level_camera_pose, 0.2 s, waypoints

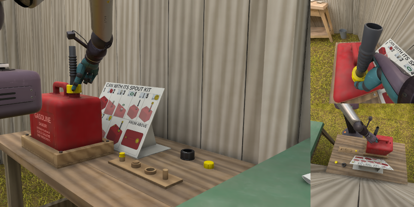R -312 113 1125, -44 89 -10, -19 1 98, 50, tips 15 10 125, 24 74 126, 7 75 124, -10 43 56, -22 42 51. Base. Camera 390, 0 16 99, 100 0 0
R422528531456589490481501598050t500500500i500500500m500500500r500500500l500500500 B500500500

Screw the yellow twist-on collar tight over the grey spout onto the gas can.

R422529530461589522553502585035t501520498i499490498m499493499
